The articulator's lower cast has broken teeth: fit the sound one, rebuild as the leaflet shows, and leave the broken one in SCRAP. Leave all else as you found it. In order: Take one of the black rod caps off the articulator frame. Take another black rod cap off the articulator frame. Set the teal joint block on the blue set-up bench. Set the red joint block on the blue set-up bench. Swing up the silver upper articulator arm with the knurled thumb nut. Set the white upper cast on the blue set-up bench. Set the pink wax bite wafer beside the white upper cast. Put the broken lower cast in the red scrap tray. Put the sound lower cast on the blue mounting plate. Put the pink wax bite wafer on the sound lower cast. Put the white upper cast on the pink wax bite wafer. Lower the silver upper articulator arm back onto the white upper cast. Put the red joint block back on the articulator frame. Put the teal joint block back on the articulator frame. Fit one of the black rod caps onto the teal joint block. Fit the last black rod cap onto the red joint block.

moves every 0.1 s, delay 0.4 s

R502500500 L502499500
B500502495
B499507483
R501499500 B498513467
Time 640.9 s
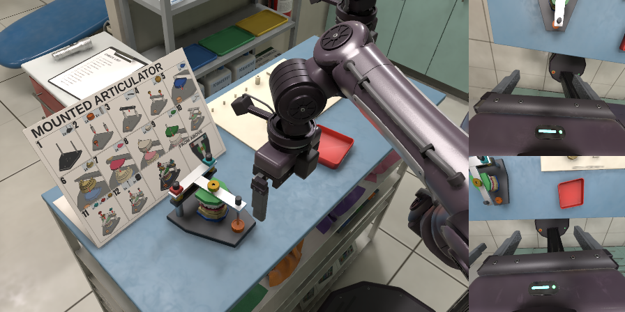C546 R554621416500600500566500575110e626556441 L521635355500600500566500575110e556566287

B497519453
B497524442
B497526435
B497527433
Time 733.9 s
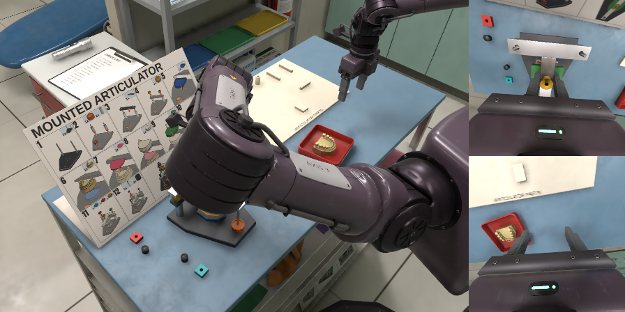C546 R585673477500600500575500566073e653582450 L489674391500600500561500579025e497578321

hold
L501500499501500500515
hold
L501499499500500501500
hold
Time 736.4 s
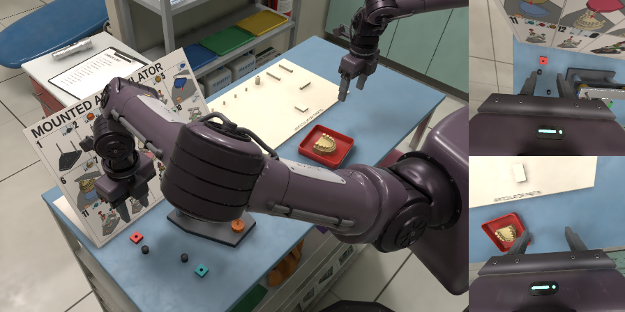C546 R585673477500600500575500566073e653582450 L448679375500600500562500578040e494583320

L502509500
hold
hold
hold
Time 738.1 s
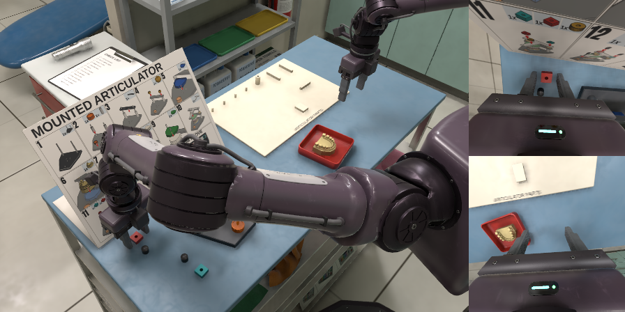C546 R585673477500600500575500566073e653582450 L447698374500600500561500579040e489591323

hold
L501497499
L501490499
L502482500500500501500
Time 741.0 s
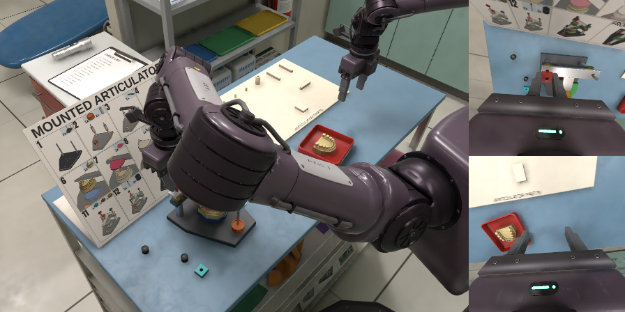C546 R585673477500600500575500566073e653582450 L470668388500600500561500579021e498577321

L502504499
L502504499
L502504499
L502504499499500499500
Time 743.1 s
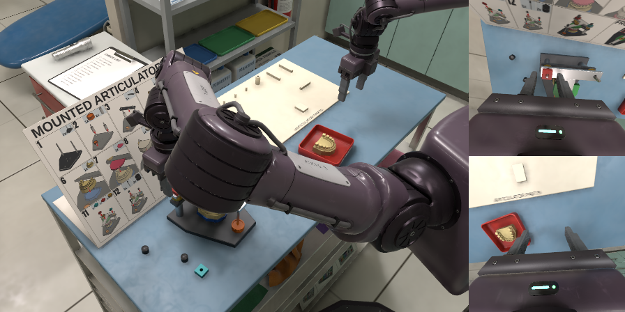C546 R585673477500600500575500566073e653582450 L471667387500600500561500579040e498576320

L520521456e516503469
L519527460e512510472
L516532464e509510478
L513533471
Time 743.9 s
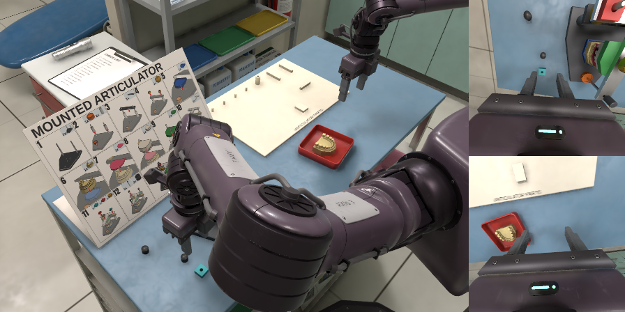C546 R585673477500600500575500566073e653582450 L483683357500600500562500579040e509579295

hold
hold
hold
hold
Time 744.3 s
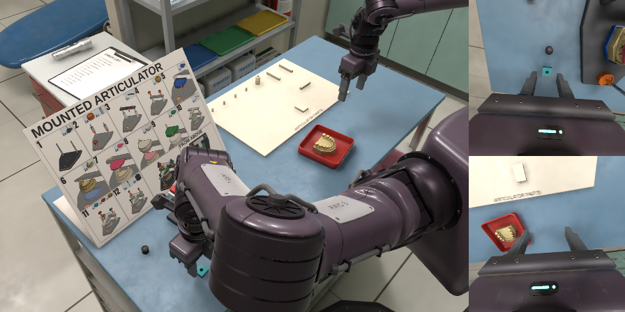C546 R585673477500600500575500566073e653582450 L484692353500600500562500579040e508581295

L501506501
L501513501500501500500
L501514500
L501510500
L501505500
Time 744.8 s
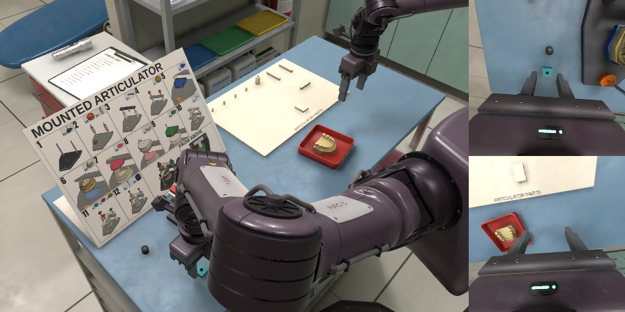C546 R585673477500600500575500566073e653582450 L484693353500600500562500579040e507582295

hold
L502499499
hold
L501499499500500500460
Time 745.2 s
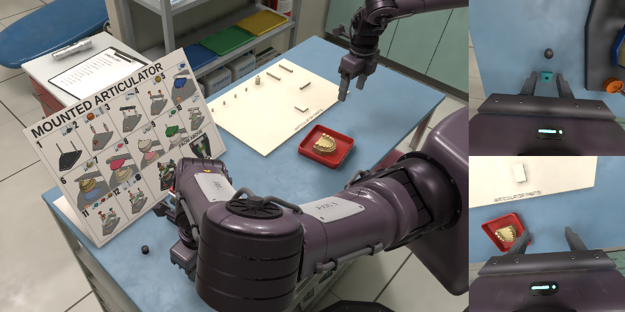C546 R585673477500600500575500566073e653582450 L484698354500600500562500578040e504585296

hold
hold
hold
hold
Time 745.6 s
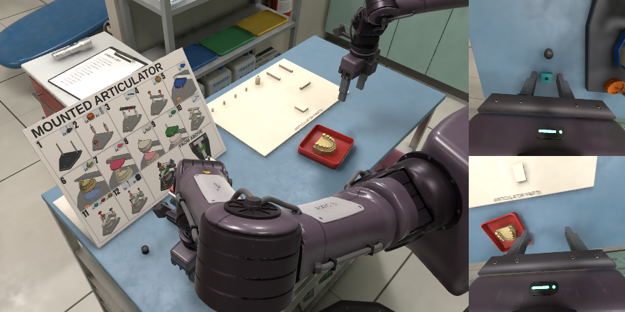C546 R585673477500600500575500566073e653582450 L484698354500600500562500578040e504585296

hold
hold
hold
L501498500
L501490500
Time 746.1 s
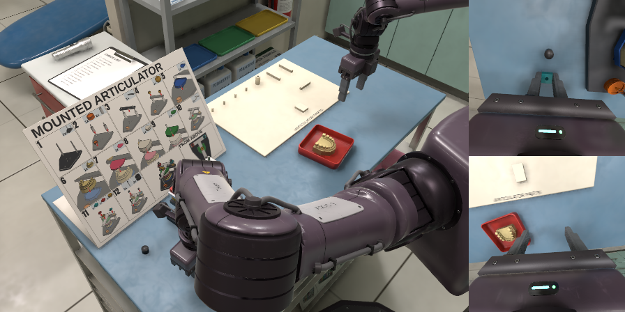C546 R585673477500600500575500566073e653582450 L484698354500600500562500578021e504585296

L501481500501500501500
L502470504
L502461509
L502457517
L502458526e495496510
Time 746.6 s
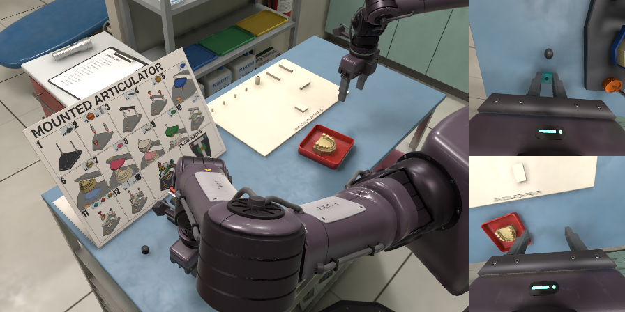C546 R585673477500600500575500566073e653582450 L484694354500600500562500578021e506583295

L502463534e486498519
L503468539e483496527
L503473543e485490535
L503477546e487486541
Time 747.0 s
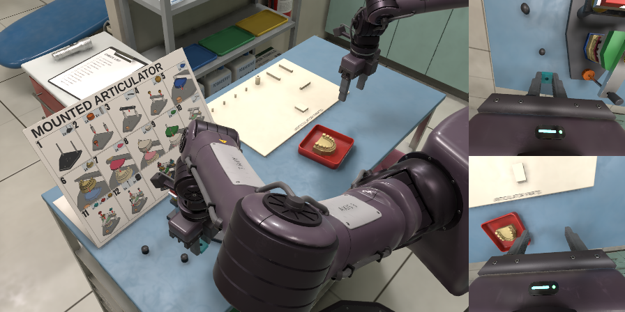C546 R585673477500600500575500566073e653582450 L485676361499600501562500578021e509579295

L503482547e490485545
L503487548e494485547
L503492548501499500500e495490548
L503497546e491500545
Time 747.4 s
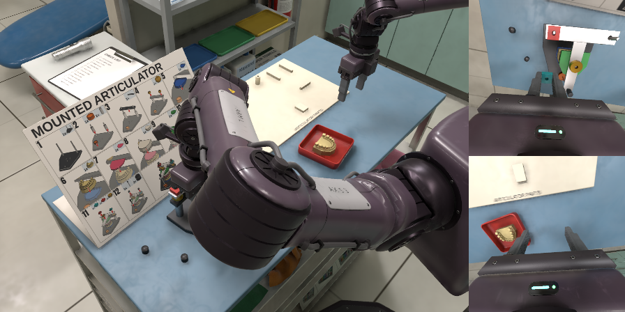C546 R585673477500600500575500566073e653582450 L485664380500600500562500578021e503575309

L503504538e489508538
L502509528e492507530
L501510516e494506520
L501508506e494507511
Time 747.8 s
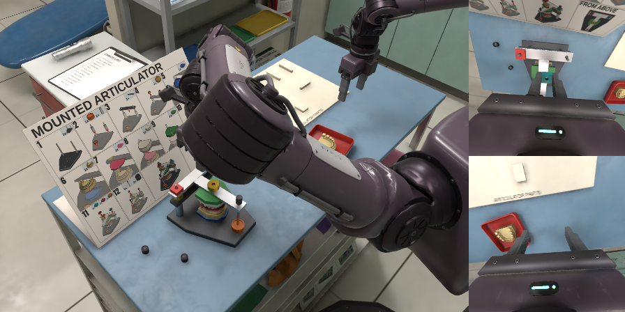C546 R585673477500600500575500566073e653582450 L487661402500600500561500579021e501571329

L501505501
hold
hold
hold
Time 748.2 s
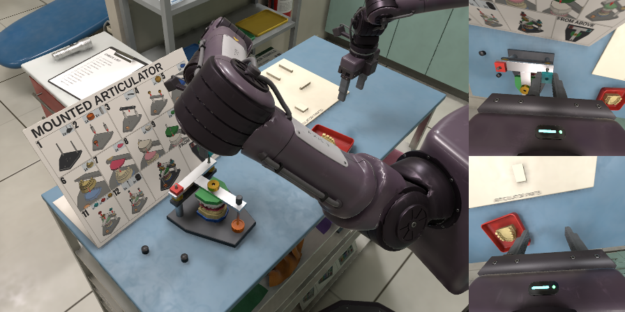C546 R585673477500600500575500566073e653582450 L487665410500600500561500579021e498574337

L502500499
L502502498499500500500
L501504498
L501504499
L502504499
L502504499
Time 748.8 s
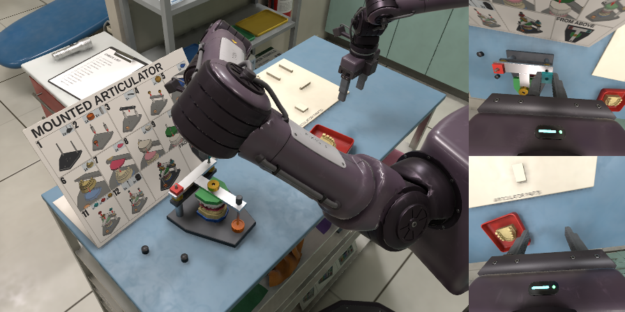C546 R585673477500600500575500566073e653582450 L487666410500600500561500579021e497574338

L502504499
L502504499
L502504499
L501504499
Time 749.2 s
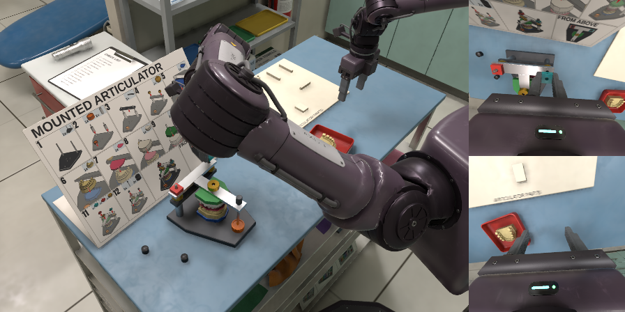C546 R585673477500600500575500566073e653582450 L487668410500600500561500579021e497575338

L501505499
L502505499
L502503500
hold
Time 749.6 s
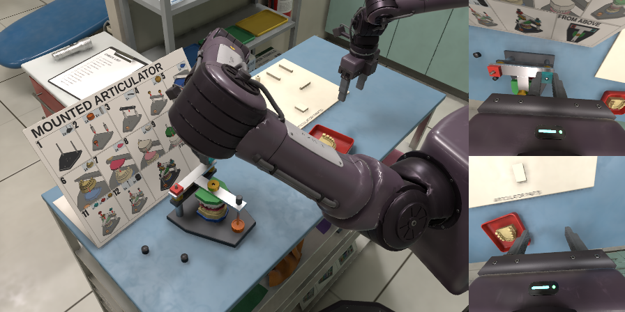C546 R585673477500600500575500566073e653582450 L487671410500600500561500579021e496576339

hold
L502499499500500500519
hold
hold
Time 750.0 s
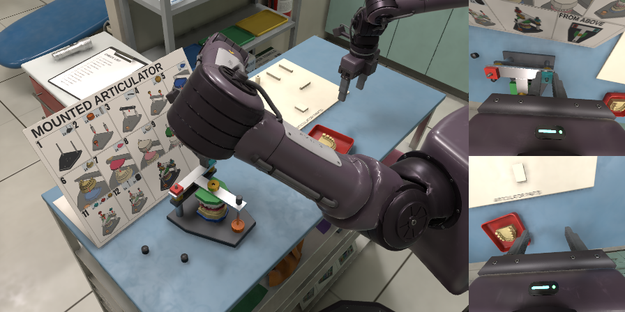C546 R585673477500600500575500566073e653582450 L487673410500600500561500579021e496577339

hold
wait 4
L501497500
L500489500
L499479498
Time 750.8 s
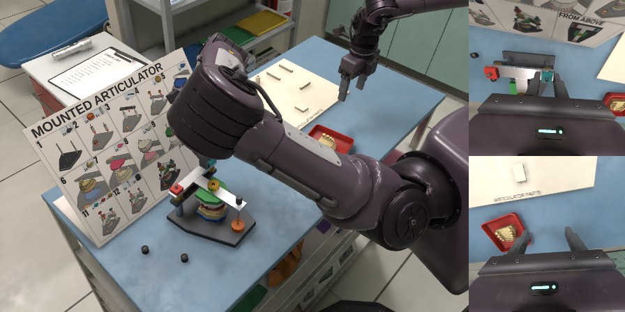C546 R585673477500600500575500566073e653582450 L487673410500600499561500579039e496577339

L495476489
L488478480500501500500
L479484469
L472490462e504499475
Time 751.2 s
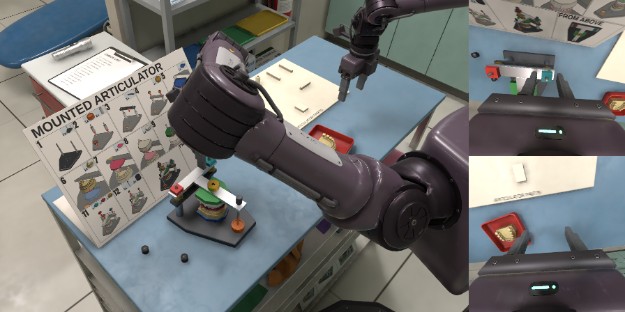C546 R585673477500600500575500566073e653582450 L487669410500600500561500579040e497575338

L470497459e506498476
L470503458e505500478
L471510459e506498483
L472515461e504501487
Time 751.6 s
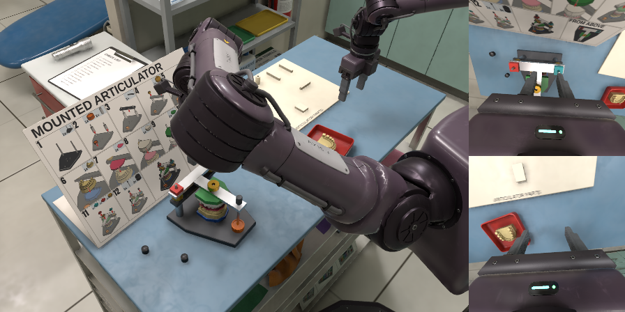C546 R585673477500600500575500566073e653582450 L479661400500600500562500578040e498574327

L474521463500501501500e498508488
L476528466
L480534471
L485538478e487523496
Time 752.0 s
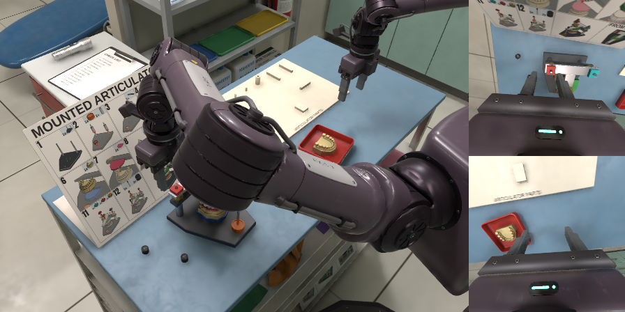C546 R585673477500600500575500566073e653582450 L465664382501600500562500578040e500575317

L491536486
L497530492
L500521496
L501514498
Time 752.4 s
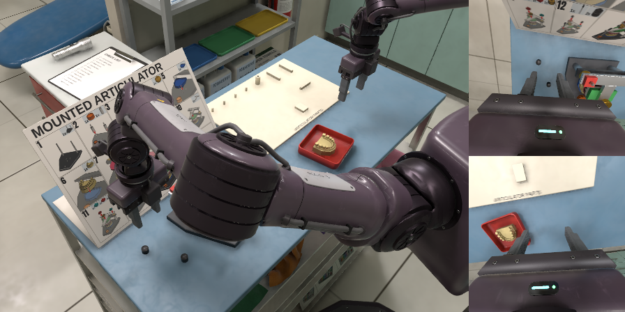C546 R585673477500600500575500566073e653582450 L454680368500600500563500578040e497583312

L502506499
hold
L501499500500500500500
hold
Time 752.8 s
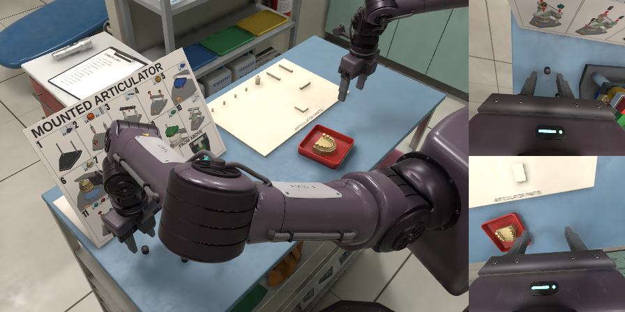C546 R585673477500600500575500566073e653582450 L452691366500600500563500578040e494588312

hold
L502506500
L503513500
L503514500
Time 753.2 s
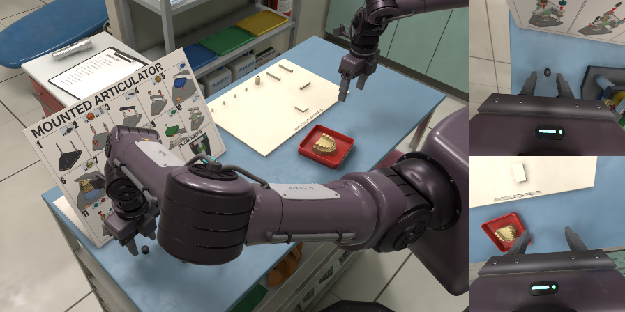C546 R585673477500600500575500566073e653582450 L452692366500600500563500578040e493589312

L502511499
L501505499
hold
hold
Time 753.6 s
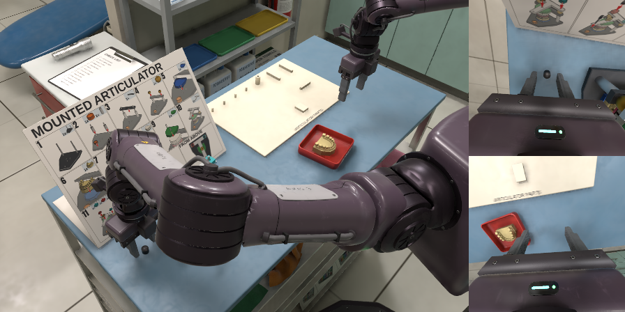C546 R585673477500600500575500566073e653582450 L453696366500600500563500578040e492591312

L502499499
L502499499500500500460
hold
hold
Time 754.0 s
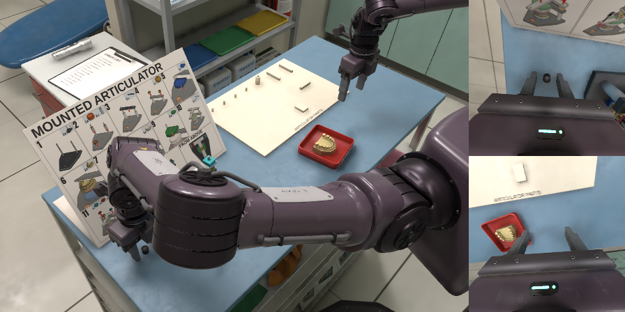C546 R585673477500600500575500566073e653582450 L453698366500600500563500578040e491592312

hold
hold
hold
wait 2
L501497499
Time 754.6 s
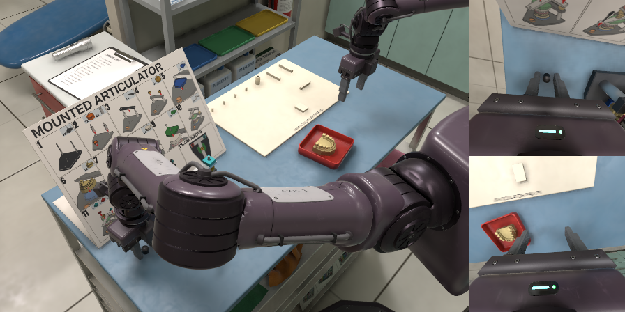C546 R585673477500600500575500566073e653582450 L453698366500600500563500578015e491592313

L501490499
L502480500
L505468502e508482501
L507458505e511477502
L511453510
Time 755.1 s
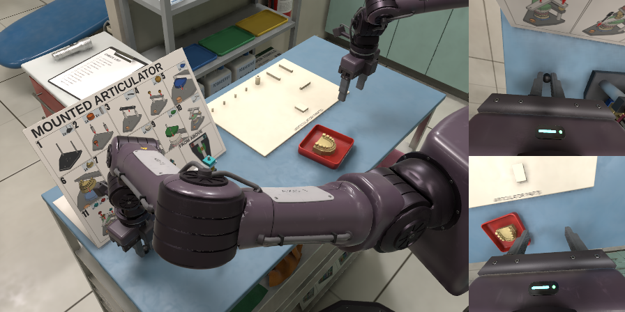C546 R585673477500600500575500566073e653582450 L452697366500600500563500578015e492592312

L515454517500500500500
L520458523
L524464528
L527470533
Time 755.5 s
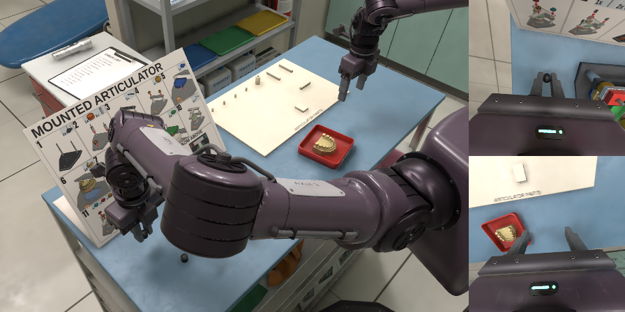C546 R585673477500600500575500566073e653582450 L455680369500600500563500578015e497583312

L529476537e503485524
L532484539e503486527
L533490540501499500500
L532496539
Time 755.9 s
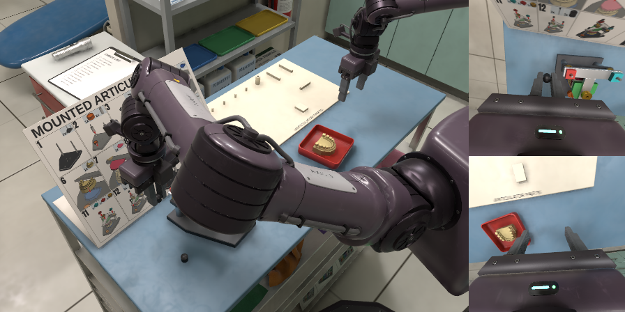C546 R585673477500600500575500566073e653582450 L465664382500600500563500578015e500576316

L530502537
L525508530e493504528
L518512523e491509523
L511513513e494508516
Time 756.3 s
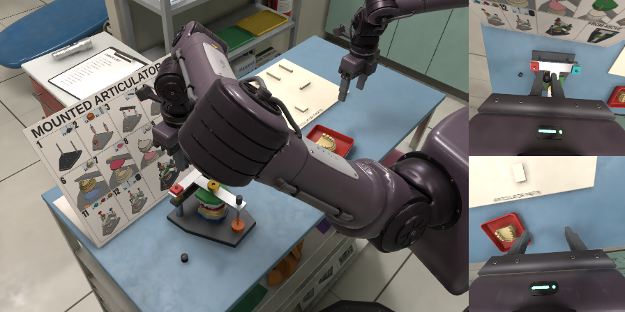C546 R585673477500600500575500566073e653582450 L479659399499600500562501579015e501571328

L505510505
L503505501
hold
L501499499500500500500
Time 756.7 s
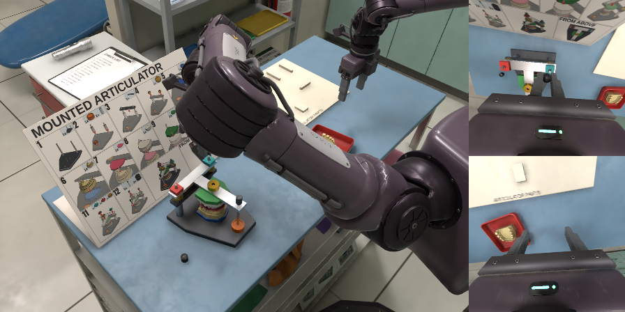C546 R585673477500600500575500566073e653582450 L487664410500600500562500579015e499573337

hold
hold
L500501500500499500500
L500503500499499500500
L501505500
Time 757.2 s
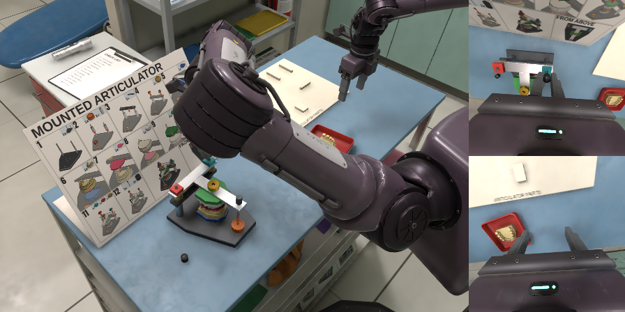C546 R585673477500600500575500566073e653582450 L487666410500600500562500579015e498574337

L501506500e494507504
L501506499e492510502
L501507499e494509502
L501506499
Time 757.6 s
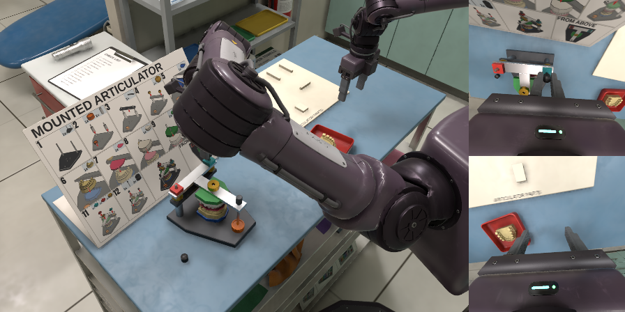C546 R585673477500600500575500566073e653582450 L487667410500600499561500579015e498574339

L502506499
L501506499
L501507499
hold
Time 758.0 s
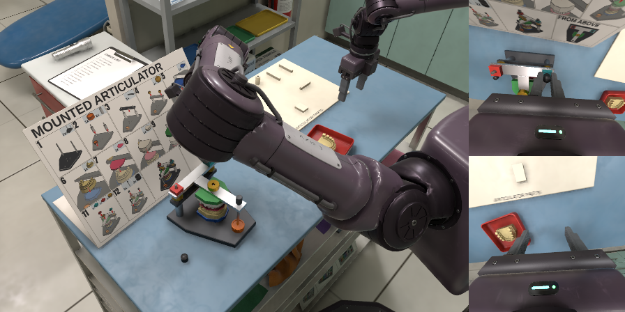C546 R585673477500600500575500566073e653582450 L487670410500600499561500579015e495578339

hold
L501503499
L501499499
hold
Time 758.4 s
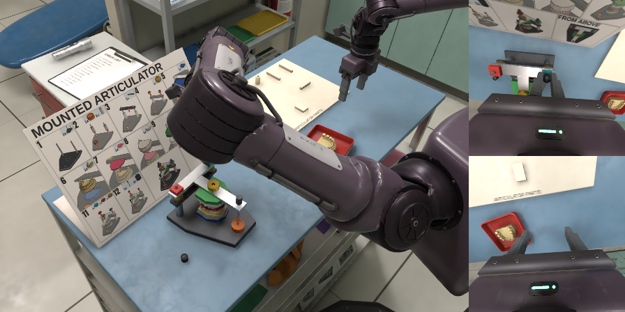C546 R585673477500600500575500566073e653582450 L487670410500600500561500579015e495578339

L501498499
hold
hold
L501498499500500500525
hold
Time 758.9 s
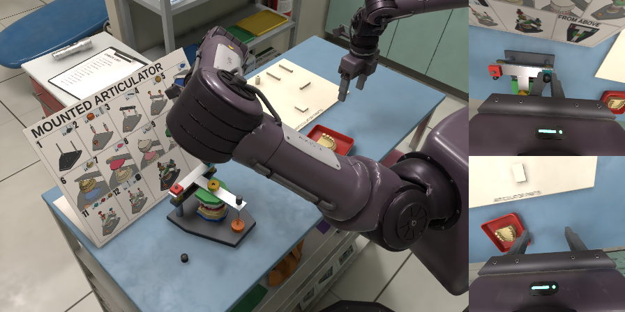C546 R585673477500600500575500566073e653582450 L487670410500600499561500579015e495578339

hold
hold
L502499499
hold
L502498500
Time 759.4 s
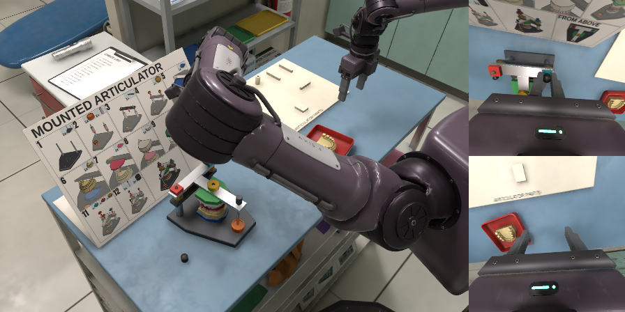C546 R585673477500600500575500566073e653582450 L487670410500600499561500579023e495578338

L501490500
L501481498
L500479490
L498482481
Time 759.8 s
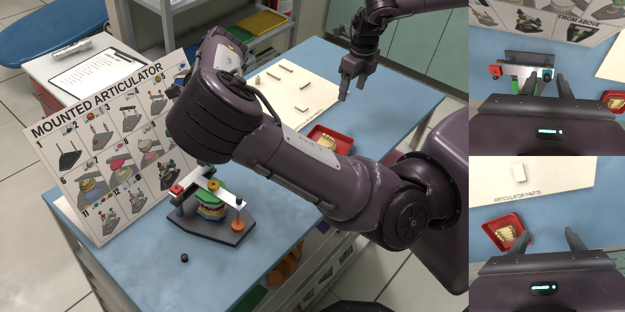C546 R585673477500600500575500566073e653582450 L487669410500600499561500579040e495577339

L494490468e505496474
L491497458e508495467
L490504454e508498465
L491510453e511498467
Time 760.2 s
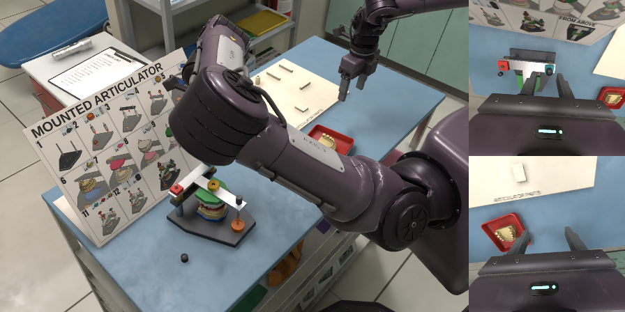C546 R585673477500600500575500566073e653582450 L486661406500600500561500579040e497576333

L491515454e509503468
L492518456e506510469
L493524459e504512473
L493529462e504510479
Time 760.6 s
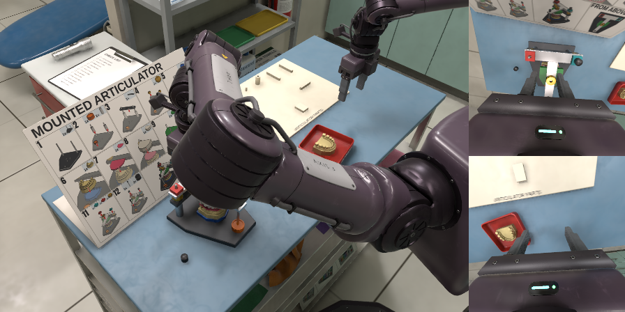C546 R585673477500600500575500566073e653582450 L481663387501600500561500579040e501575316

L494532468500501501500e502508486
L496533474e498513490
L498531483e493515495
L500527490
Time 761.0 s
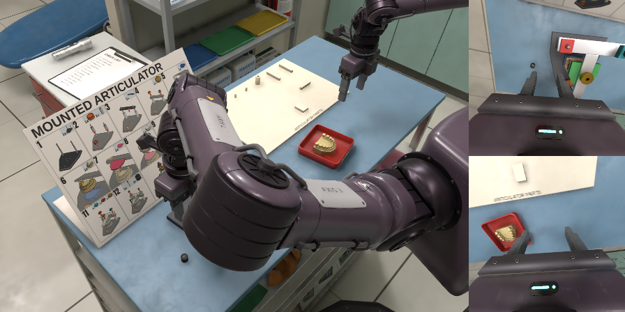C546 R585673477500600500575500566073e653582450 L477674369501600500561500579040e503580303

L501520495
L501512498
L501505499
hold
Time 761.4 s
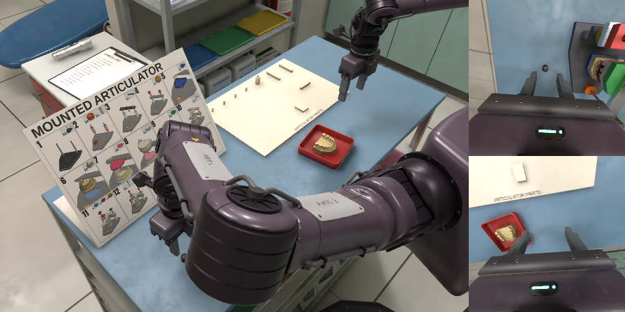C546 R585673477500600500575500566073e653582450 L475688361500600500562500578040e502584300

hold
L501507499
L501514500
L501515500
